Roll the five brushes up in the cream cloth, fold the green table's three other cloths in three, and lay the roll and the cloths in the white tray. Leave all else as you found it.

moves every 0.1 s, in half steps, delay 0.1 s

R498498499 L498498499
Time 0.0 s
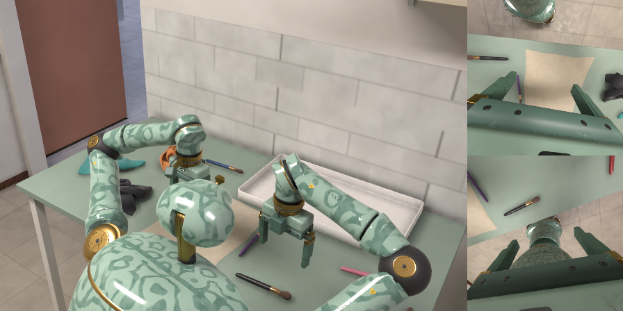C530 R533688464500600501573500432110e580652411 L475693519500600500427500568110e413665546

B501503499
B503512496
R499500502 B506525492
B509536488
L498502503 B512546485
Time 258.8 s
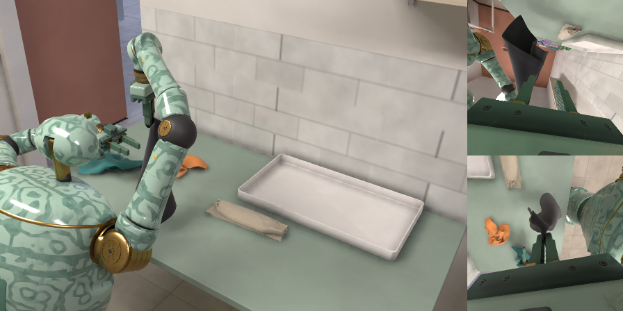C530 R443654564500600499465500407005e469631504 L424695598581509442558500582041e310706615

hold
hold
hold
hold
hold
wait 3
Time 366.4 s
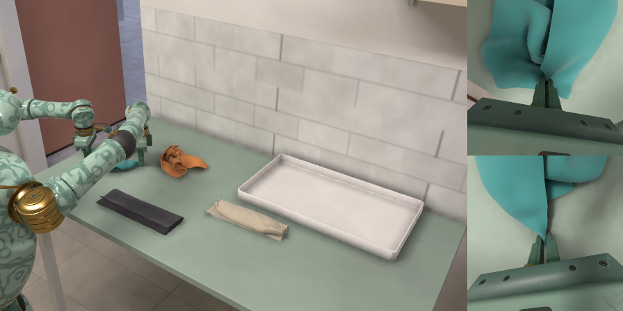C530 R419741649500600500483500599004e418680577 L370739647500600500494500400004e299690659

hold
hold
R501484498500502500497 L498490499500502500500
R500468497500504500500 L497474500501504498500
R496450495501508498500 L498456503501506498500
R495440494501510498504 L496444502500508500500
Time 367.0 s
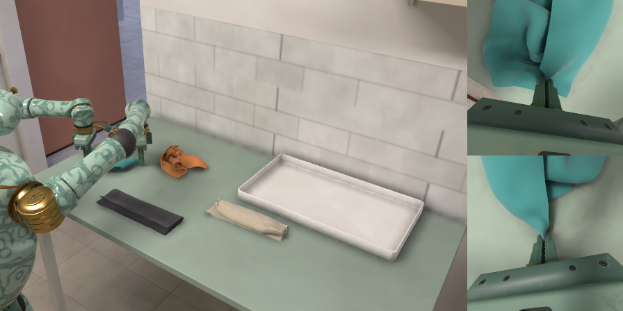C530 R419737649500600500485500599003e418678577 L370737647500600500493500400004e298689659

R496436492500512500500 L496440502500510500500
R496436489500514500500 L498438503500512500500
R492436484503516500500 L496438505502512501500
R492438481504518501500 L494438505503512500500
R490438480504518501500 L494438505504514498500
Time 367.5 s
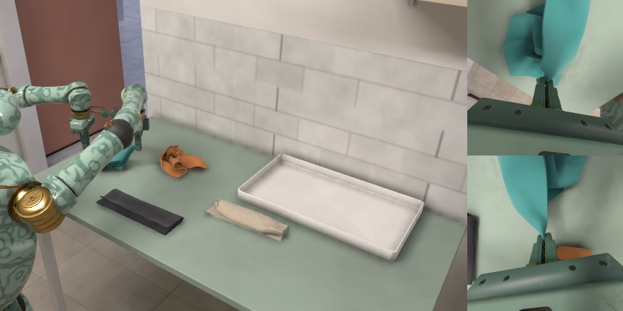C530 R418721647501600502497498600004e418668573 L369721648500600501483501401004e298678657

R490440477506518499500 L494440508504514498500
R488440476508520499500 L494440508504516498500
R489440474508520499500 L495440506506516499500
R488440476507520500500 L495440506506514499500
R488442479507520500500 L494440508506514499500
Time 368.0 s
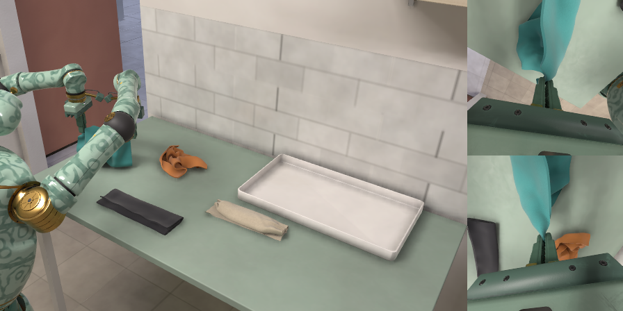C530 R416704641502600508515491598004e421657564 L368705650502600505470505405004e296666654

R488440479508520499500 L494440508506514499500
R488438479507518498500 L495440506506512499500
R489438482506518499500 L498436506507512498500
R489438484506518499500 L500436507508514496500
R489438484505518496500 L501440508508514496500
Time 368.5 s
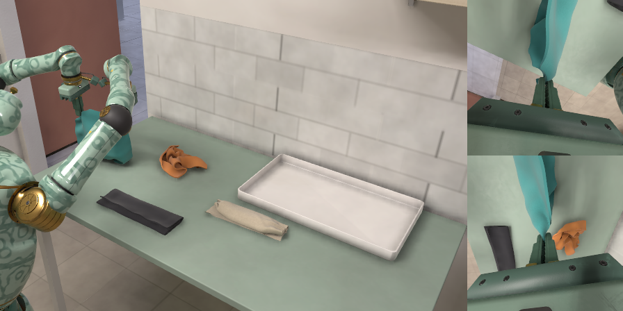C530 R413688635505599515533485593004e420648557 L367688653504599509458510410004e295655649

R489438484505518496500 L500438510508512496500
R489438484505518496500 L500436510508512496500
R491438486504518498500 L501436508508512496500
R491438486504518498500 L503438510509512494500
R491440486505518496500 L503440510509510494500
